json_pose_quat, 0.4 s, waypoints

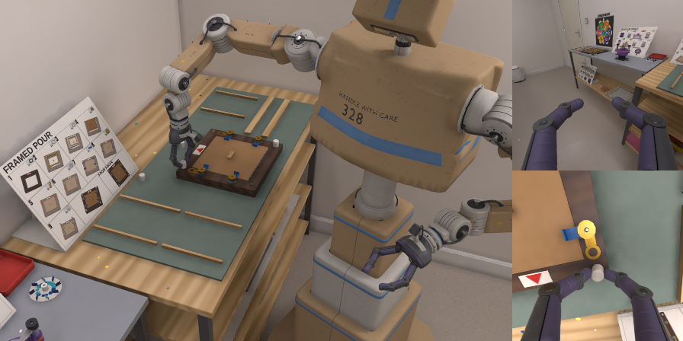R 228 -600 872, 0 0 -100, 100 9 0, 15, tips 0 -16 145, 0 15 146. L 331 180 969, 90 -33 -27, -35 -94 0, 42, tips 0 30 146, 0 -29 147. Base. Camera 1165 511 1937, -61 -51 -61, -65 76 1
{"right": {"position": [0.228, -0.600, 0.872], "rotation": [0.001, -0.676, -0.737, 0.002], "gripper": 0.015, "thumb": [0.000, -0.016, 0.145], "index": [0.000, 0.015, 0.146]}, "left": {"position": [0.331, 0.180, 0.969], "rotation": [0.107, 0.784, -0.140, 0.595], "gripper": 0.042, "thumb": [0.000, 0.030, 0.146], "index": [0.000, -0.029, 0.147]}, "base": [0.000, 0.000, 0.000]}

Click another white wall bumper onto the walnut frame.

{"right": {"position": [0.228, -0.601, 0.867], "rotation": [-0.002, -0.679, -0.734, 0.000], "gripper": 0.001, "thumb": [0.000, -0.009, 0.143], "index": [0.000, 0.005, 0.142]}, "left": {"position": [0.332, 0.179, 0.969], "rotation": [0.108, 0.784, -0.139, 0.595], "index": [0.000, -0.030, 0.147]}}
